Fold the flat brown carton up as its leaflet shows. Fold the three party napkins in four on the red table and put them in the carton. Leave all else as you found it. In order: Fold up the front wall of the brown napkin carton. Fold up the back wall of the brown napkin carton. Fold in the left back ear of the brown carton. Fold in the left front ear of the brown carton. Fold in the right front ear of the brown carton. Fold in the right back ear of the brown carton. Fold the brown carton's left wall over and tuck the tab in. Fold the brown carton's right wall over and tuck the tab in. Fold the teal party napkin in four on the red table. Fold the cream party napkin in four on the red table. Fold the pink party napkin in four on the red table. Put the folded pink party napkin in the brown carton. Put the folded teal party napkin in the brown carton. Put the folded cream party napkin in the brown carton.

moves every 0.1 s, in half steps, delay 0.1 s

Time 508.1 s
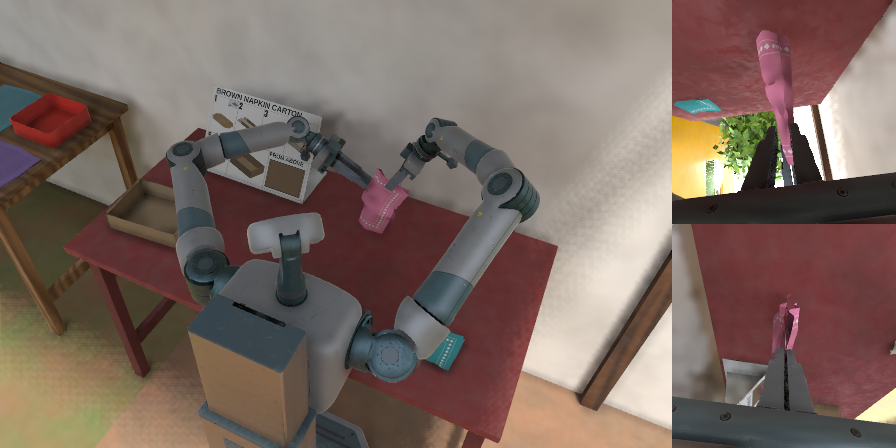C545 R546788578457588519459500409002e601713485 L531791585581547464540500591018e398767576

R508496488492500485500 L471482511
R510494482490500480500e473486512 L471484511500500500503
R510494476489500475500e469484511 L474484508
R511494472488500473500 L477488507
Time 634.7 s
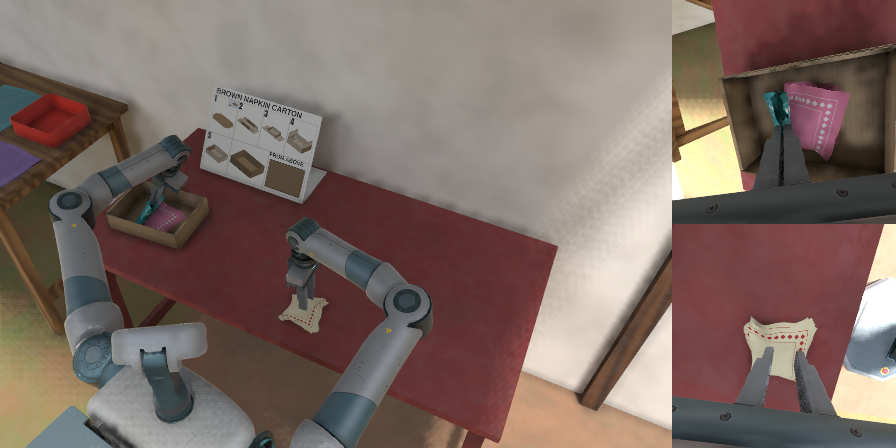C545 R487826497501600500460500408030e545754435 L363821592455588518582548469002e342758511

L530528487507498517500e537502516
L530530487507498517500
L530530487507500517500
L528530486507500517500
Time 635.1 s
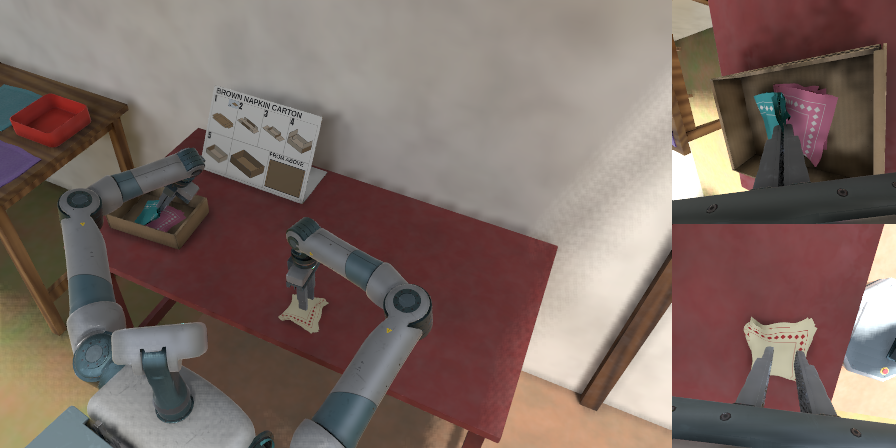C545 R487825497501600500460500408030e545754435 L368825590447582520577557471002e347759514

L525526487506500515500
L518520489504500512500
hold
hold
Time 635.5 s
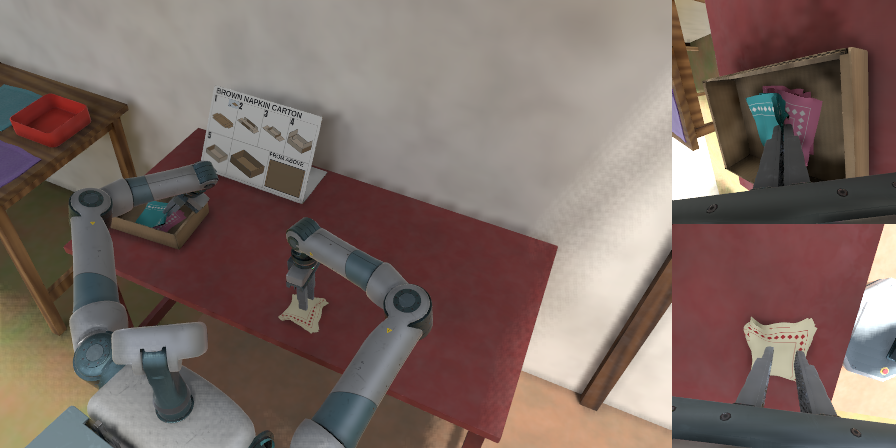C545 R487826497501600500460500408030e545754435 L371829588441577523572564473002e351760515

hold
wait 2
L501500498
L500500500
hold
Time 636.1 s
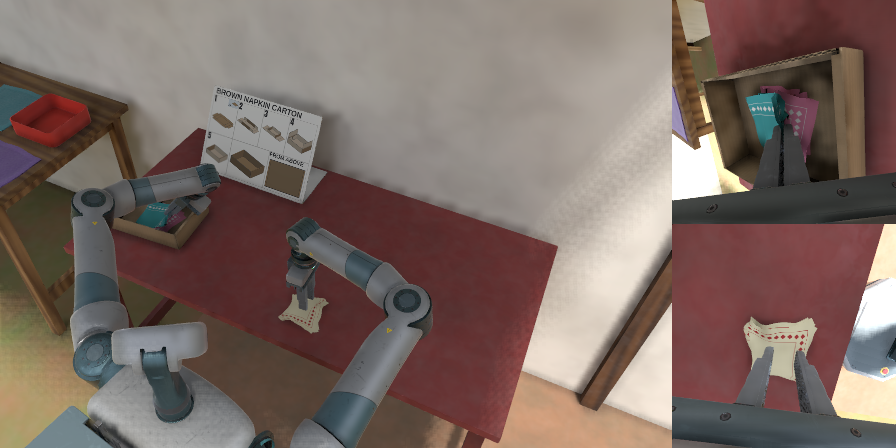C545 R487826497501600500460500408030e545754435 L372830588440577523572564473002e351760515

hold
hold
hold
hold
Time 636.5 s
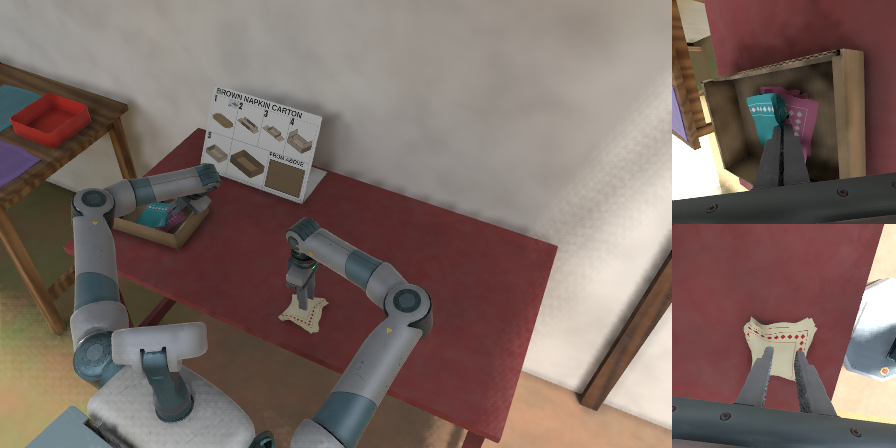C545 R487826497501600500460500408030e545754435 L372830589440577523572564473002e351760515

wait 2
L501498498500500500512
L501498496
L501496496
L503496497
L504496495
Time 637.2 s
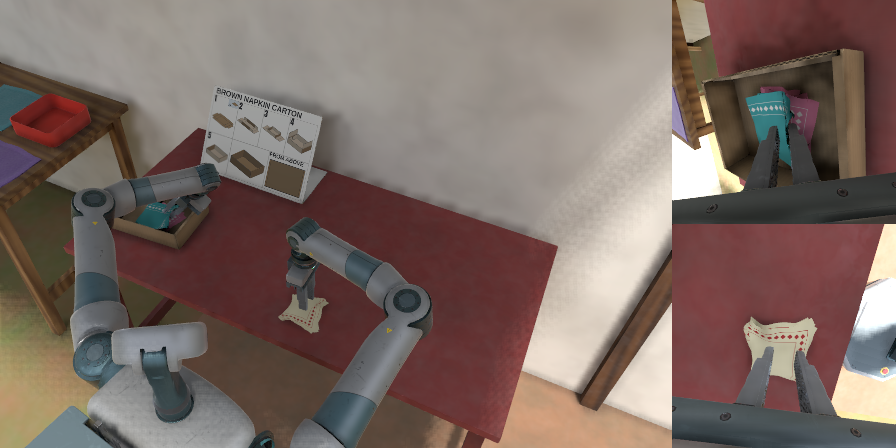C545 R487826497501600500460500408030e545754435 L372830589440577523572564473014e351760515

L508494494
L515490492
L523484489
L528478486
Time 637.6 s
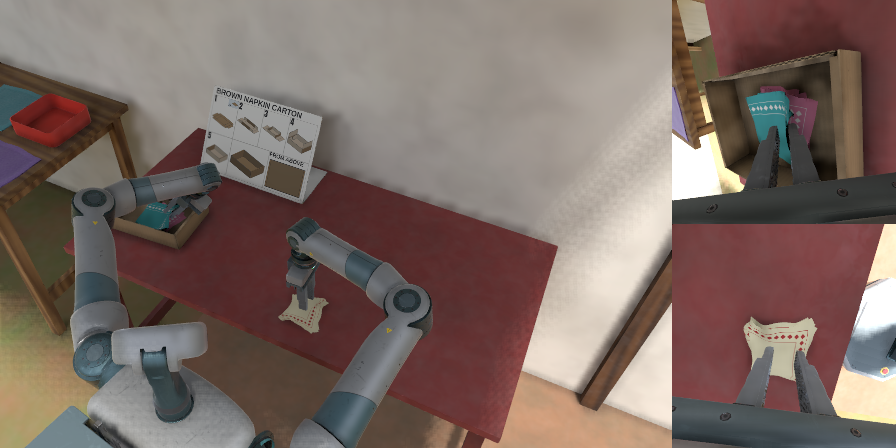C545 R487826497501600500460500408030e545754435 L373828588440577523572564473014e352760516

L528468486497500495500
L525460487496500488503
L520448490492500479500
L513440492490500472503e484470491
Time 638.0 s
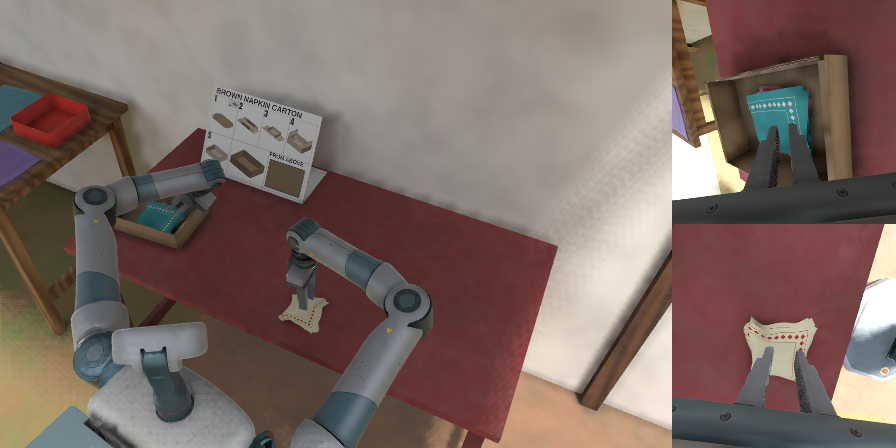C545 R487826497501600500460500408030e545754435 L378823586443579522574561472017e352757515

L506438494487500468500
L501440498487500468500
L498456499491500476500
hold
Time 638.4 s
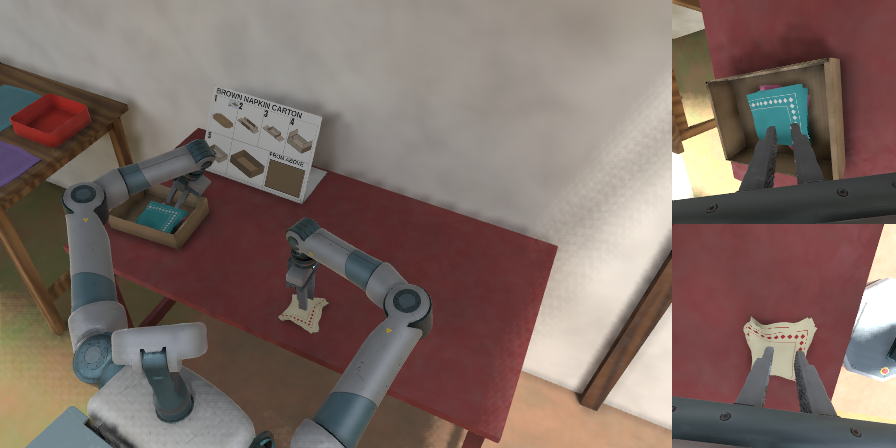C545 R487825497501600500460500408030e545754435 L379814586457589516583546468020e348753513

hold
hold
hold
L509498478501504498500
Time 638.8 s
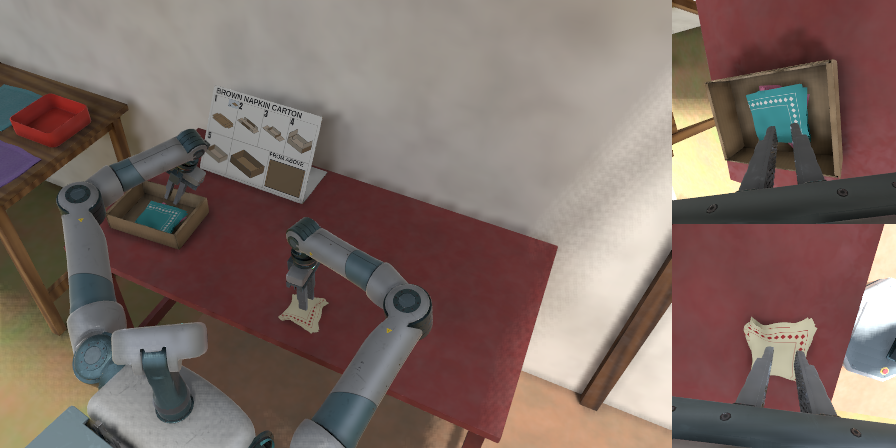C545 R487826497501600500460500408030e545754435 L378812586461591515585542468020e347753512

L518496458497508495504
L532494435496512492500
L540494418494516487500
L545494409494518487500e460498480
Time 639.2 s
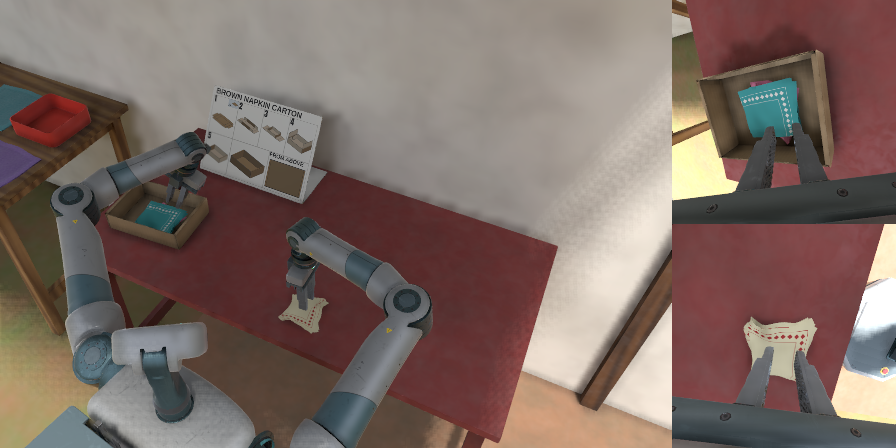C545 R487825497501600500460500408030e545754435 L382811578465592516584538462024e342753510

L547492404492520485505e462496481
L549492403492520485500
R501502498 L549492403490520484500
R501506504 L549492403490520484500
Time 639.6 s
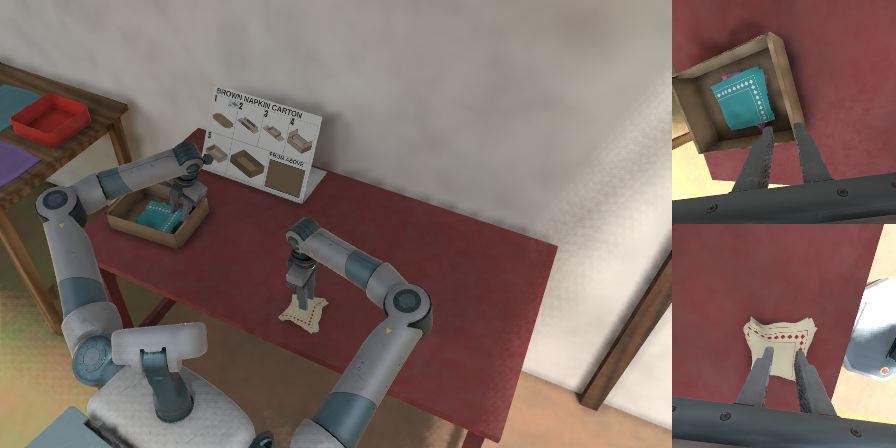C545 R487825497501600500460500408030e545754435 L390810563475595516582530451029e335753507

R501512509502500501497 L547492402490520486505
R499518515 L549492403490520486500
R500522519 L549492403490520484500
R500526519500500500500 L549492403492520485500e483494488
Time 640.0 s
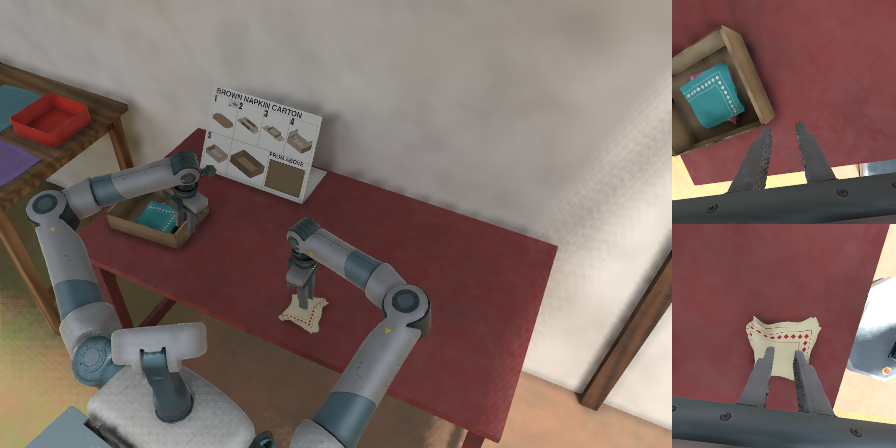C545 R487827499500600500460500408027e545756436 L397809549483597514579522442034e332754505

R501528517 L547492402492518485504
R500530513 L548492400492520485500
R501530509 L550492401490520484503
R502532507 L550492401490520484500
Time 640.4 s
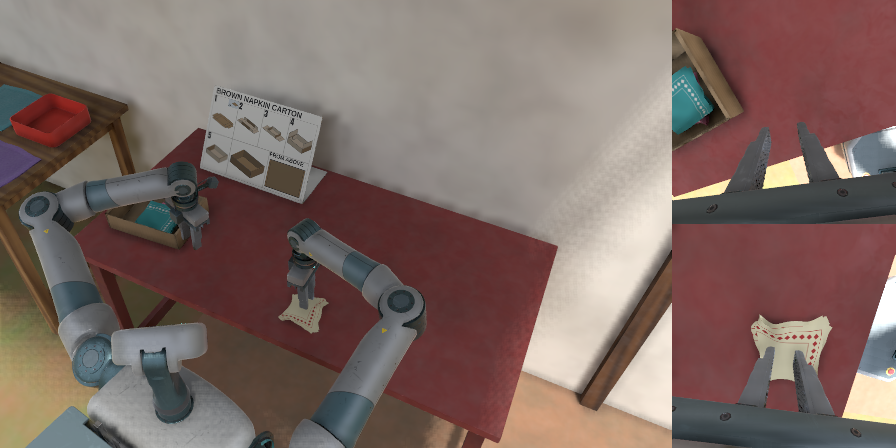C545 R487832502500600500460500408027e542759438 L405807532494599512572512432041e328753503

R501532504 L547492404490518486500
R501528503 L540492416491516489500
R500522500 L532494437494512492500
R501514498 L520496460496508494500
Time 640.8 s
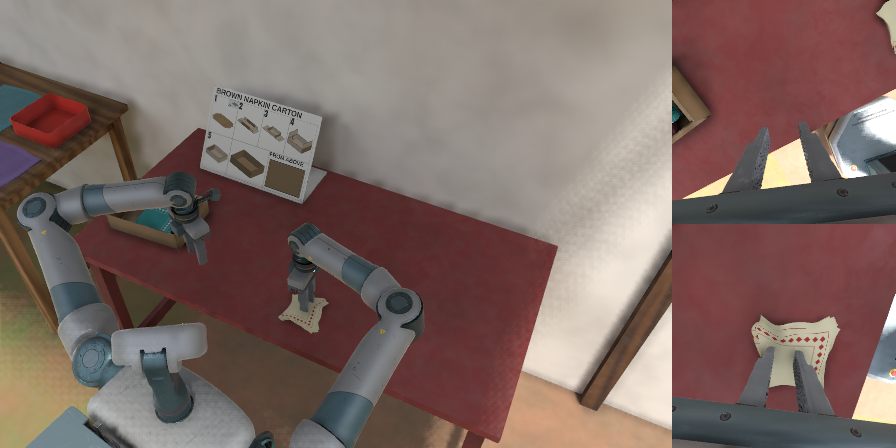C545 R487837503500600500460500408027e542762439 L412806519501600508566505425041e328753503

hold
hold
L501502496
hold
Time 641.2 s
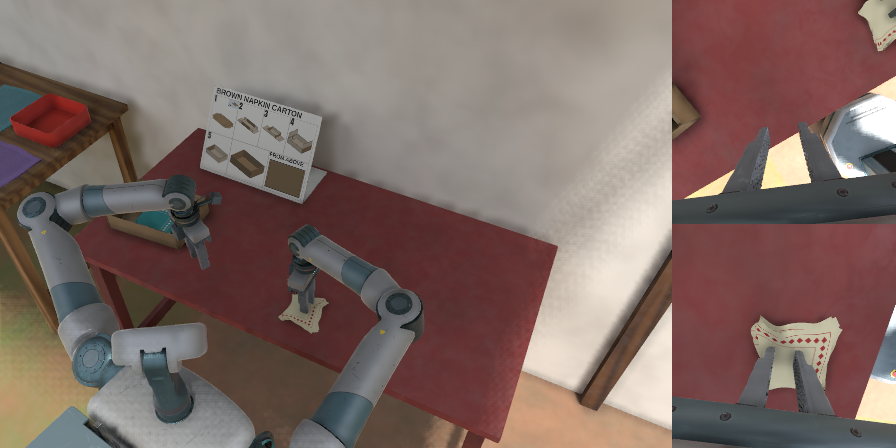C545 R487838503500600500460500408027e542763439 L413805516503600506565503424041e328753503

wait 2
R501502498
R501504498
R501508498
R501512498
R501512498
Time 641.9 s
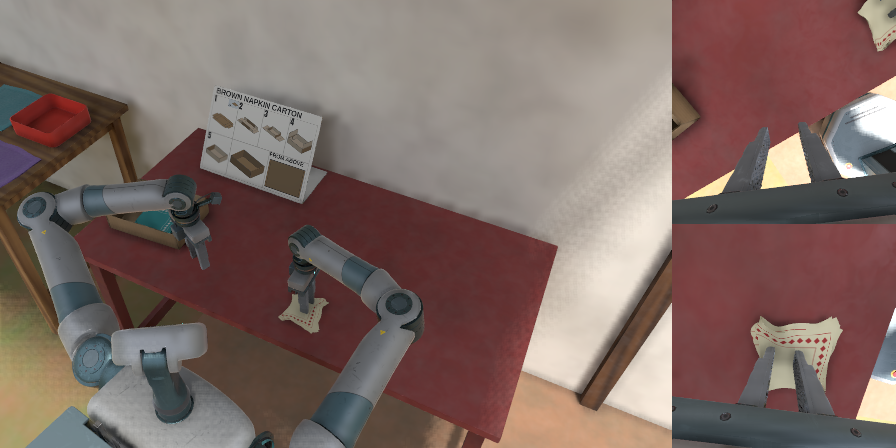C545 R487838503500600500460500408027e542763439 L413806516503600506565503424041e328753503

R501510496
hold
R501508496
R501506498
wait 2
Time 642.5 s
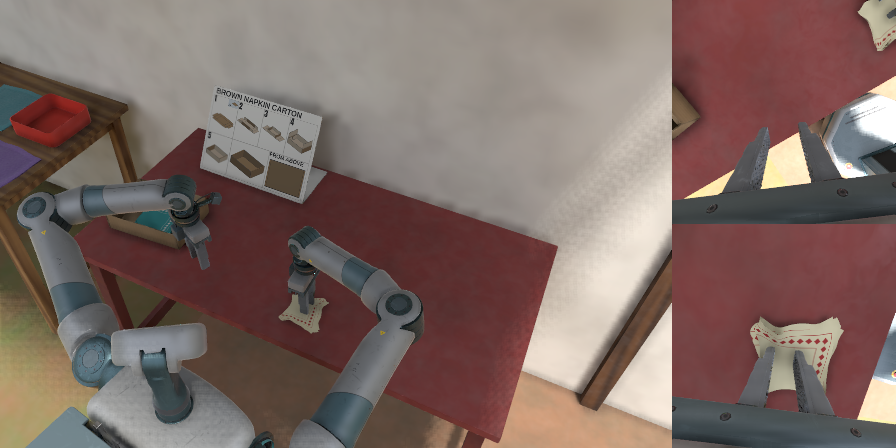C545 R487839503500600500460500408027e542763439 L413806516503600506565503424041e328753503

R501506496
R509506492
R517506487
R528506480
R537506472500502500500
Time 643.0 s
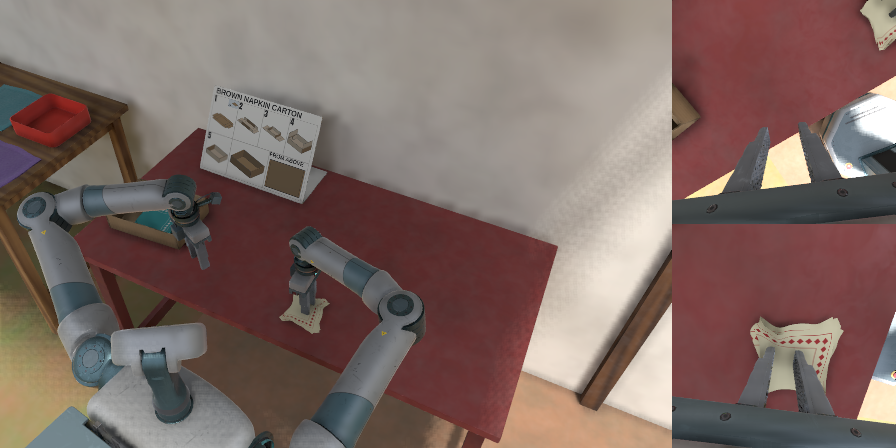C545 R489839502500600500460500408027e544763437 L413806516503600506565503424041e328753503

R542506470
R544506468
R542506468
R542506468
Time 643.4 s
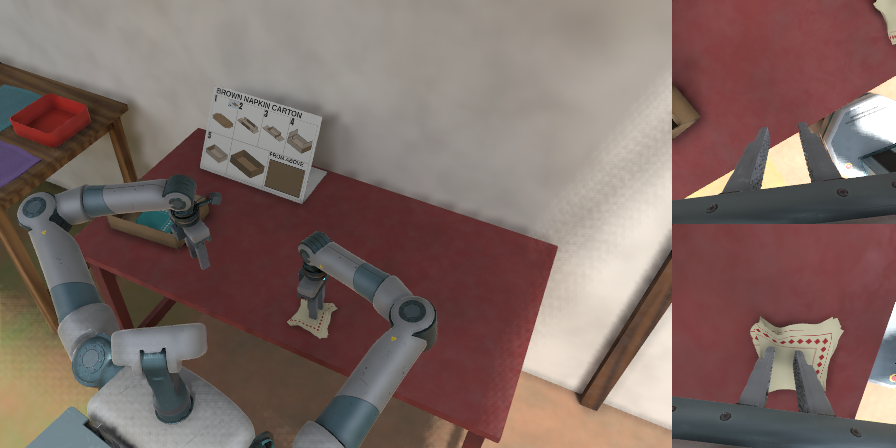C545 R495839498500600500459500409027e550763433 L413806516503600506565503424041e328753503

R542506468
R540506467500502500500
R540506467
R539506466
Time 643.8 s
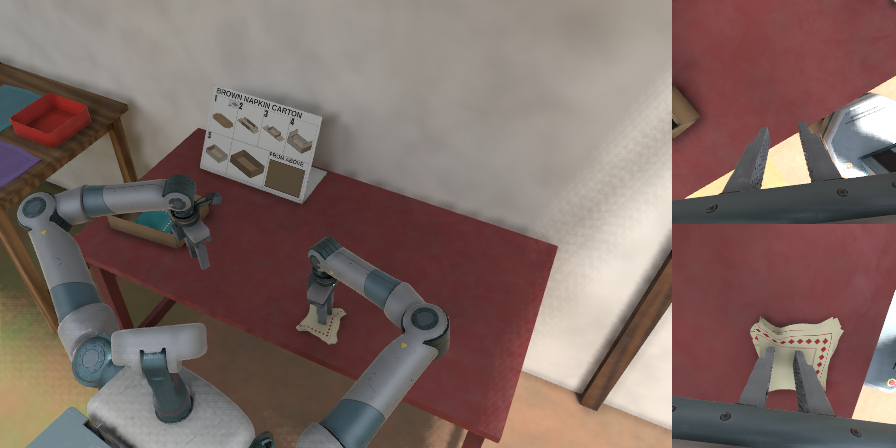C545 R501839494500600501459500409027e555763429 L413806516503600506565503424041e328753503

R539506465498502499500
R539506465
R539506460
R535506457
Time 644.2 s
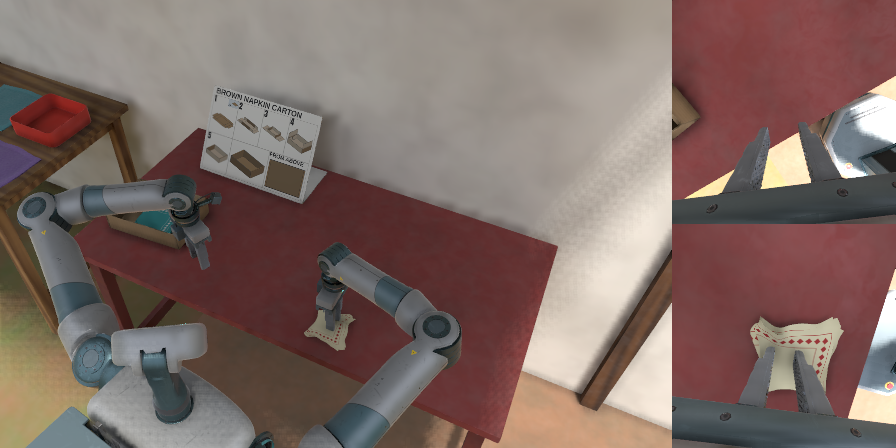C545 R508839488500600500458500409027e562763423 L413806516503600506565503424041e328753503

R533506452
R530506449500502500500
R525506449
R521506450
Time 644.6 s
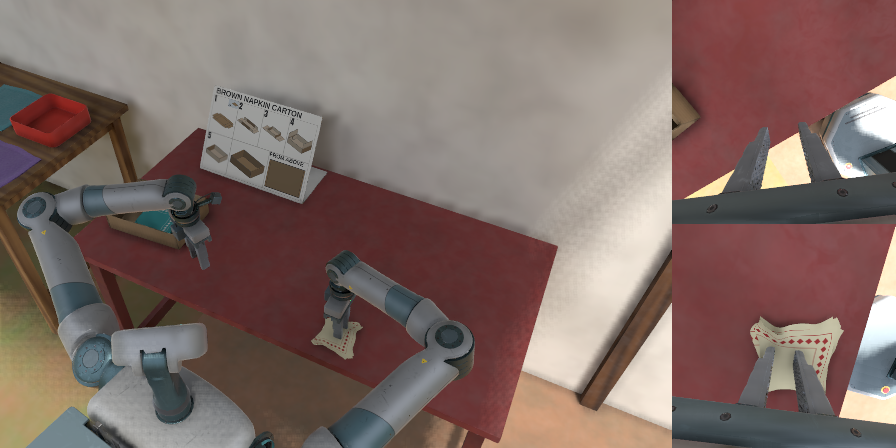C545 R512839481500600501457501410027e568763416 L413806516503600506565503424041e328753503

R514506450
R508506452
R501506452498502499500
R497506451
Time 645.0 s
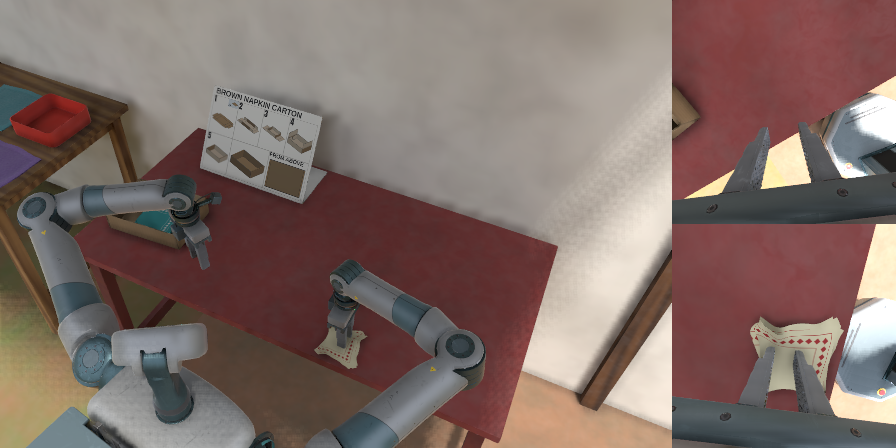C545 R514839475500600501457501410027e571763412 L413806516503600506565503424041e328753503

R492506449
R488506448
R485506455
R485506463
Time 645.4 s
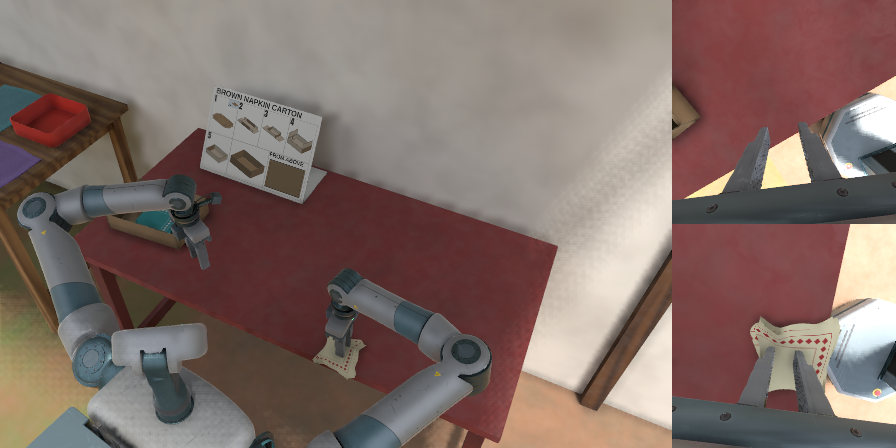C545 R512839467500600501456501410027e574762408 L413806516503600506565503424041e328753503

R489506475
hold
hold
hold
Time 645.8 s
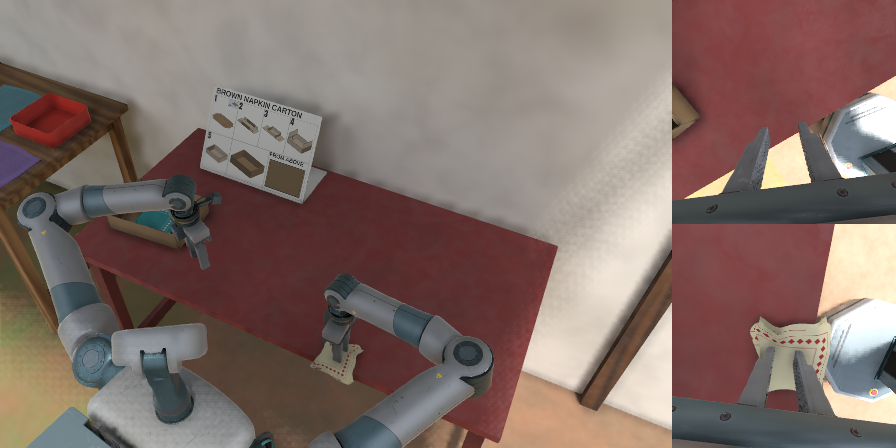C545 R511839464500600500456500410027e574762408 L413806516503600506565503424041e328753503

hold
hold
hold
hold
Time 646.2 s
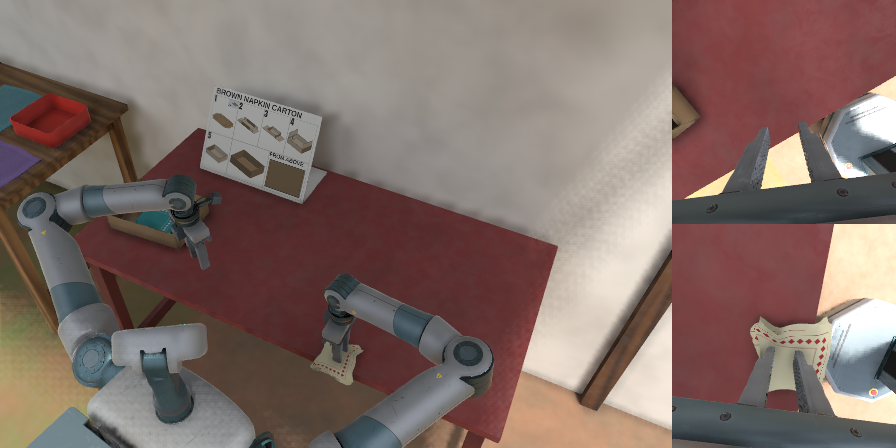C545 R511839464500600500456500410027e574762408 L413806516503600506565503424041e328753503

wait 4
R499500496 L515500488503504499500
R499490496 L531500477503508499503e524480510
R499476496 L550500464504512499500
R503464497 L561500455506516500500
R513462498500498500500 L568500449506516500500
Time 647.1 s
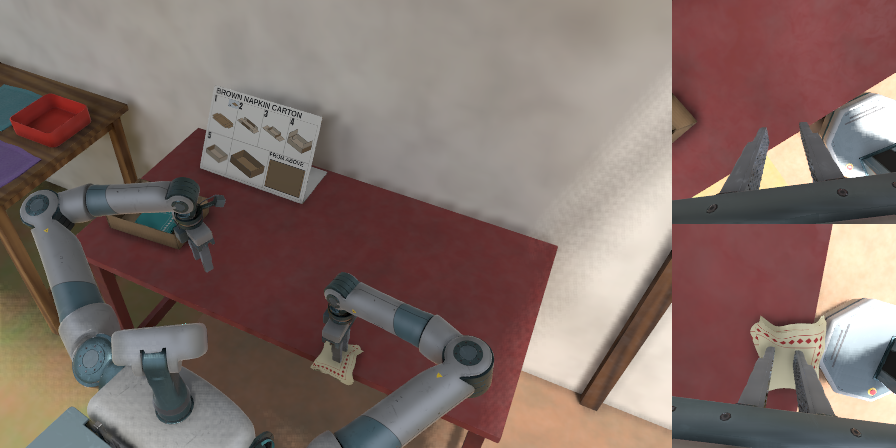C545 R511837464500600500456500410027e574760407 L418806513504600508561504421044e333750505

R527464501500496500503 L571502445506518500503
R545464504500494500500 L571502445504518499500
R559462507500494500500 L571504445505518497500
R568458506500494500500 L571504445505518497500e577468521
